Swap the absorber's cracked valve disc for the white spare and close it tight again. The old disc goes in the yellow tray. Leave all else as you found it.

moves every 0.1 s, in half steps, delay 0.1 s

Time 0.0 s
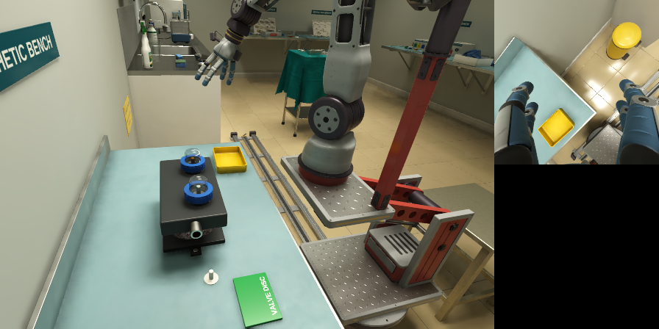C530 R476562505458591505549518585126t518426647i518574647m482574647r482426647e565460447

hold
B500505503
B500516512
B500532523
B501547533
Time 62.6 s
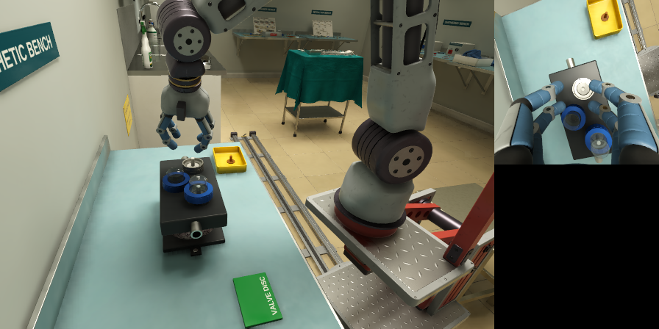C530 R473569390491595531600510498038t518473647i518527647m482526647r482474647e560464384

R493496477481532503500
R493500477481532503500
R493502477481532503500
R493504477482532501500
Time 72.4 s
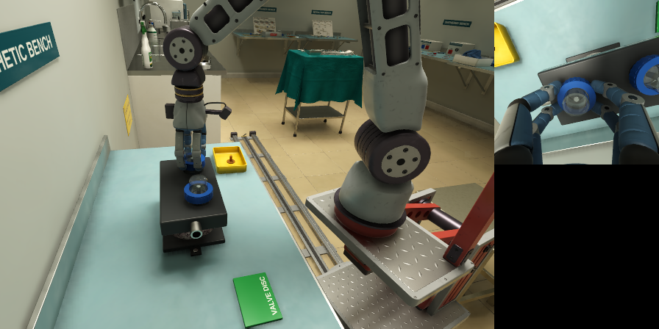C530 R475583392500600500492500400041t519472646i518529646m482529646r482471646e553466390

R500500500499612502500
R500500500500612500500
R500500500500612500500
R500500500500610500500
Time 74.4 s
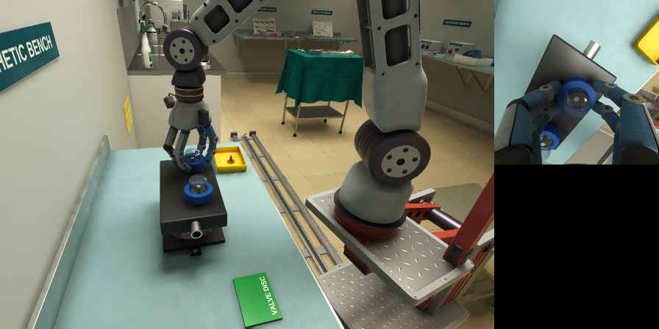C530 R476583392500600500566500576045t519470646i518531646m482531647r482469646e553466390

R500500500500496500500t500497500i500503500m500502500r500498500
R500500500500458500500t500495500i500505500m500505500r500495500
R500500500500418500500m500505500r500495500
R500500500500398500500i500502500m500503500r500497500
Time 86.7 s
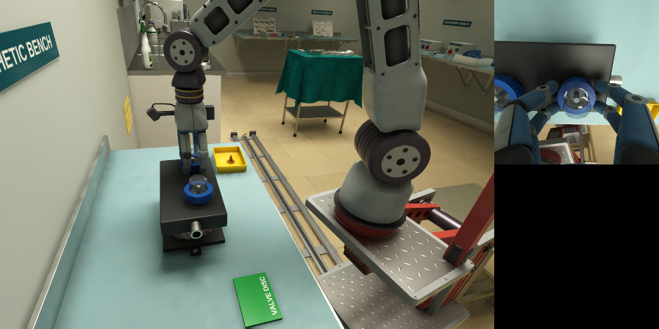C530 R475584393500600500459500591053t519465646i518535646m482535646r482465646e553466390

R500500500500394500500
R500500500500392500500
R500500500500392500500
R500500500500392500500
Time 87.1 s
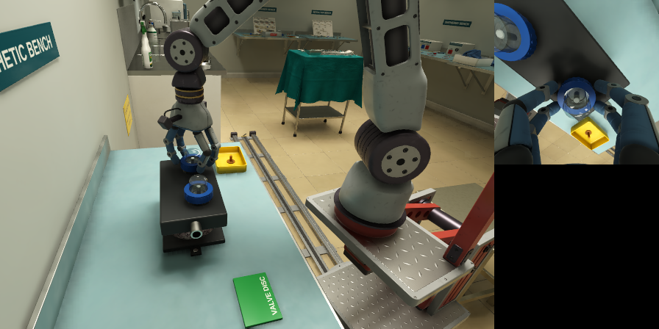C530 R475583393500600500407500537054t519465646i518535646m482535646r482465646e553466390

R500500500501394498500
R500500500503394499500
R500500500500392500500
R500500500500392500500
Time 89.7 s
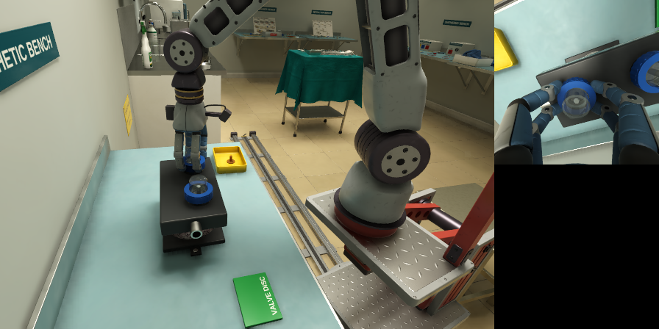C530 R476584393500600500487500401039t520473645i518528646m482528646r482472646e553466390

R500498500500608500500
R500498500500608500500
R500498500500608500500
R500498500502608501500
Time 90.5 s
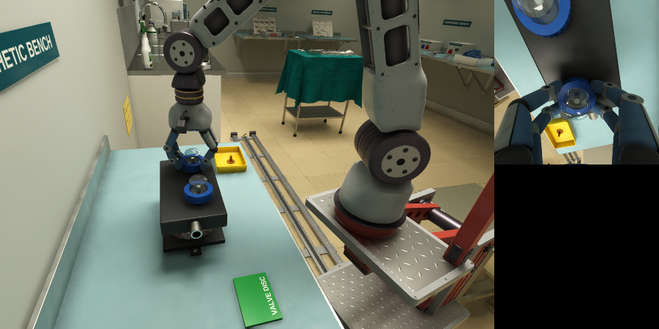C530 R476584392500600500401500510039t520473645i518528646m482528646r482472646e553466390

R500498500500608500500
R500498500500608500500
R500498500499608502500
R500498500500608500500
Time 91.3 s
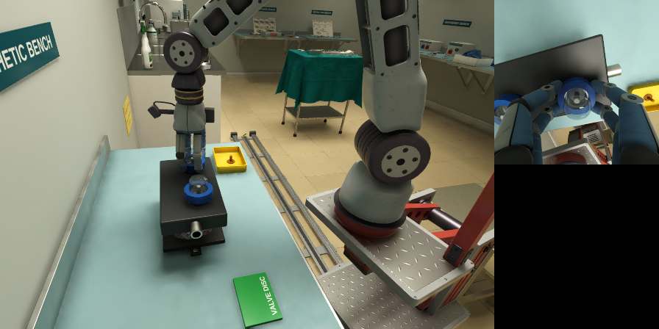C530 R476584392500600500503500600039t520473645i518528646m482528646r482472646e552466390

R500498500500552500500
R500498500500544500500
R500498500500538500500
R500498500500532500500
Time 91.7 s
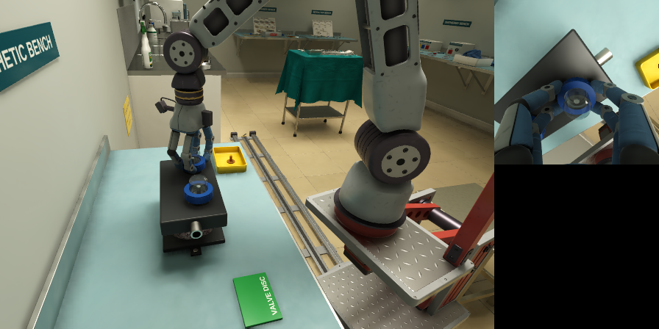C530 R475584392500600500541500591039t520473645i518528646m482528646r482472646e552466390

R500498500500528500500
R500498500500526500500
R500498500500524500500
R500498500500520500500
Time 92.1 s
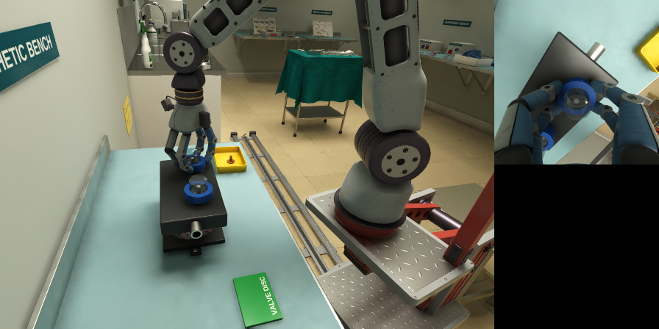C530 R475584392500600500559500581039t519473645i518528646m482528646r482472646e552466390

R500498500500514500500
R500498500500510500500
R500500500500500500500
hold
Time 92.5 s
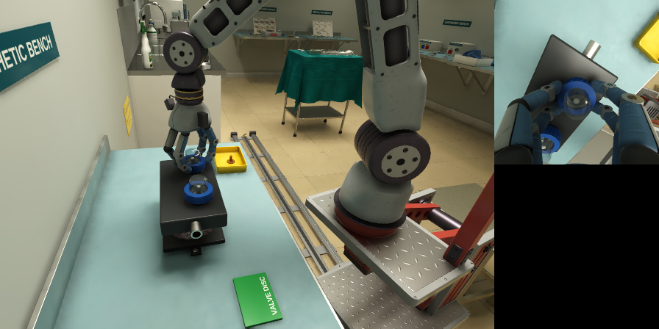C530 R475584392500600500566500575039t519473645i518528646m482528646r482472646e552466390

hold
hold
hold
R500500500500506500500
R500500500500508500500
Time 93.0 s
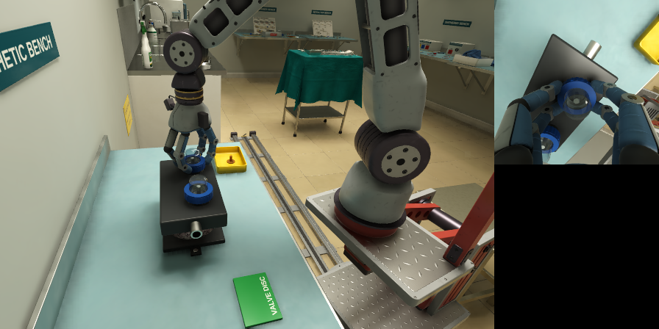C530 R475584392500600500565500576039t519473645i518528646m482528646r482472646e552466390

hold
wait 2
R500500500500506500500
R500500500500504500500t499517494i501473491m501473491r501526491
R500500500500500500500t500501500i500499500m500499500r500501500
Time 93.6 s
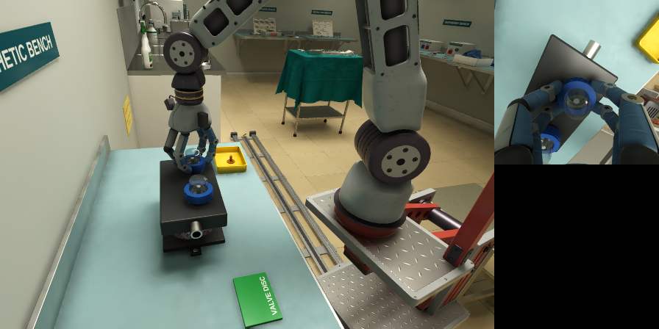C530 R475584392500600500566500575039t519473645i518528646m482528646r482472646e552466390

R500500500500498500500t500499500i500500501m500500501r500500501
Ri500500499m500500499r500501500
Rt500500499i500500499m500500499r500500499
hold
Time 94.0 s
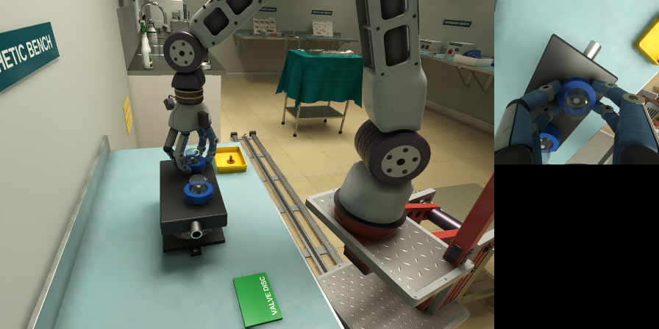C530 R475584392500600500565500576044t519470646i518530646m482531646r482470646e552466390

R500488500500500500500t500496500i500504500m500504500r500496500
R500468500500496500500t500490501i500509501m500509501r500491501
R502446501499492502500t499486501i500514500m500513500r500486500
R506436501501488503500t499488500i500512500m500511500r500488500
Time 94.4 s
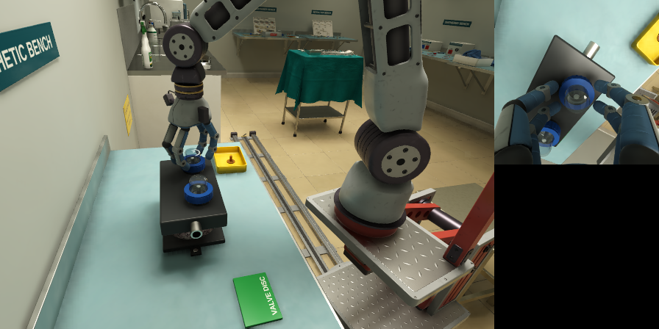C530 R476580392500600500563500578058t519463646i518537647m482537646r482464646e554465390

R518432499503482508500t499494500i500507500m500507500r500493500
R528436497504476515500
R538440497505472519500
R538444497506470520500
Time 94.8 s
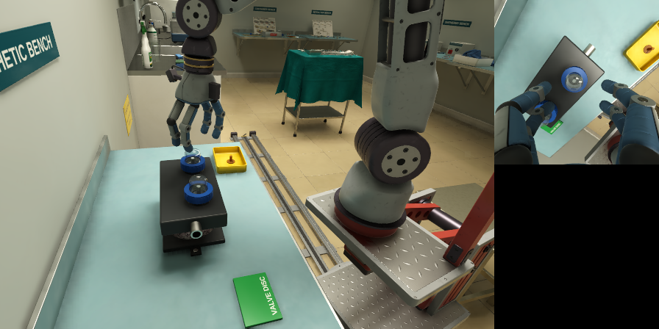C530 R479566392492600501551503586075t518454646i518546647m482545646r482455646e567462389

R540446498506470520500
R540448498506472520500
R538454499505474519500
R529462498504478515500
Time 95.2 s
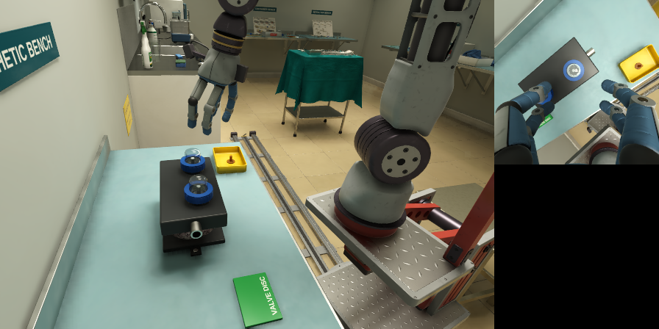C530 R487555392477597502532506595075t518454646i518546647m482546646r482455646e588460389

R518474499502486510500
R509488500
hold
R500500500500500500500
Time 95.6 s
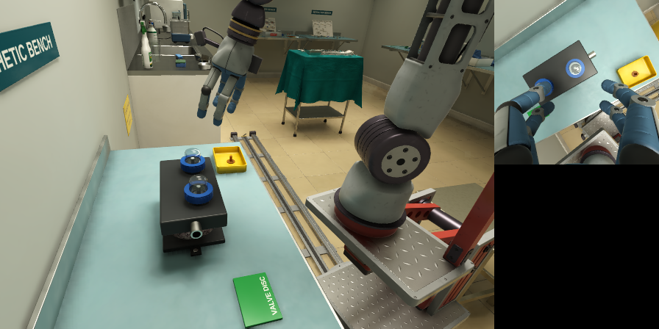C530 R491550392470596501523506597075t518454646i518546647m482546646r482455646e599460388

hold
hold
hold
hold
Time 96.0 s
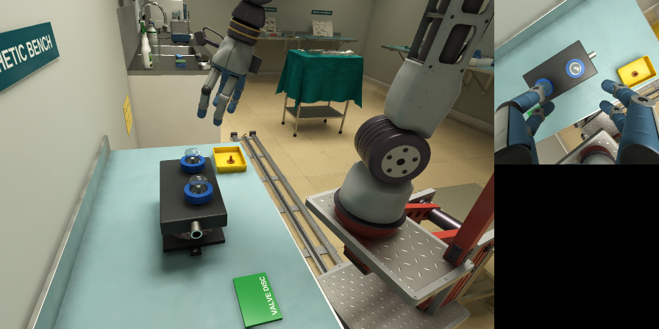C530 R491550392470596501523506597075t518454646i518546647m482546646r482455646e599460388

hold
hold
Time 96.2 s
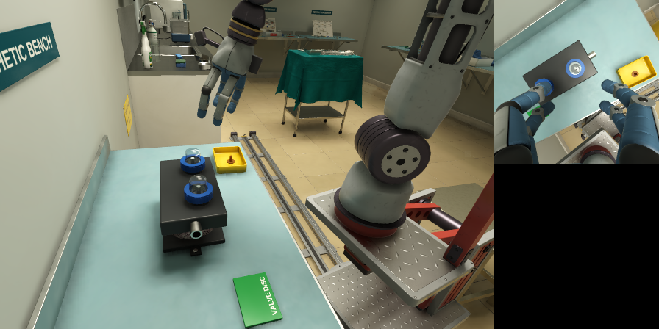C530 R491550392470596501523506597075t518454646i518546647m482546646r482455646e599460388

hold
hold
hold
hold
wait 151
done
